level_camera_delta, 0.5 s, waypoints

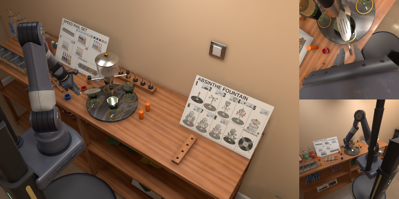R -411 1148 1220, 41 90 10, 22 0 -97, 30. Base. Camera 1290, 0 71 71, 100 0 0

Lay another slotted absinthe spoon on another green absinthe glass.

R431502556498487508500 B500500500
